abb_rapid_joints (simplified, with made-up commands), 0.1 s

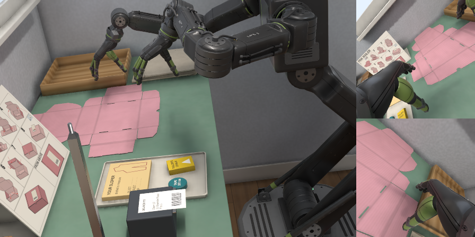R joints 64 17 -25 54 27 -83 9, 678 -251 866, -14 0 -99, 99 -1 -14, 96, tips 15 -12 123, 21 106 124, 4 106 125, -13 107 122, -28 104 102. L joints 95 41 -81 119 65 -91 76, 465 116 980, -3 0 -100, -100 0 3, 96, tips 15 12 123, 21 -106 124, 4 -106 125, -13 -107 122, -28 -104 102. Torso joints 348. Base. Camera 336 1632 1598, 5 -89 -46, -99 1 -14
T_ROB_R: MoveAbsJ [63.5,16.6,-24.8,53.9,26.8,-82.6,9.4], v10, fine, tool0;
T_ROB_R: g_MoveTo 96.0;
T_ROB_R: Set_thumb [15.0,-12.1,123.1];
T_ROB_R: Set_index [21.1,105.7,124.2];
T_ROB_R: Set_middle [4.0,106.4,125.3];
T_ROB_R: Set_ring [-12.5,106.8,121.6];
T_ROB_R: Set_little [-28.1,104.4,102.2];
T_ROB_L: MoveAbsJ [95.3,40.7,-81.2,119.2,65.0,-91.0,76.3], v10, fine, tool0;
T_ROB_L: g_MoveTo 96.0;
T_ROB_L: Set_thumb [15.1,12.0,123.1];
T_ROB_L: Set_index [21.1,-105.7,124.2];
T_ROB_L: Set_middle [4.0,-106.2,125.3];
T_ROB_L: Set_ring [-12.5,-106.9,121.6];
T_ROB_L: Set_little [-28.1,-104.4,102.2];
Set_torso [348.0];
Set_base [0.0,0.0,0.0];

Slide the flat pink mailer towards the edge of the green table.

T_ROB_R: MoveAbsJ [63.5,16.7,-24.8,54.2,26.8,-82.8,9.4], v20, fine, tool0;
T_ROB_R: Set_thumb [14.9,-12.0,123.1];
T_ROB_R: Set_index [21.1,105.6,124.3];
T_ROB_R: Set_middle [3.9,106.3,125.3];
T_ROB_R: Set_ring [-12.6,106.7,121.6];
T_ROB_R: Set_little [-28.2,104.3,102.2];
T_ROB_L: MoveAbsJ [91.8,39.9,-82.6,110.0,61.8,-85.3,69.6], v400, fine, tool0;
Set_base [0.1,0.2,0.0];
